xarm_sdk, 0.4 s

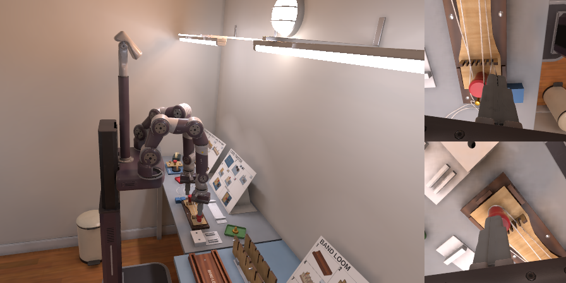R 326 -228 85, 0 0 -100, -87 49 0, 0. L 297 -33 106, 0 1 -100, -97 22 0, 0. Base. Camera -86 -1591 992, 30 90 -32, 95 -29 7
right.set_servo_cartesian([325.8, -228.4, 84.9, -179.8, -0.1, -119.5])
right.set_gripper_position(0)
left.set_servo_cartesian([297.3, -32.6, 106.0, 179.7, 0.4, -102.9])
left.set_gripper_position(0)
base.move(0.0, 0.0, 0.0)

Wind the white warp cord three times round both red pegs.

right.set_servo_cartesian([326.0, -227.8, 75.6, -179.8, 0.1, -119.5])
right.set_gripper_position(1)
left.set_servo_cartesian([298.0, -31.5, 106.7, 179.5, 0.7, -103.2])
left.set_gripper_position(1)
base.move(0.1, 0.0, 0.0)
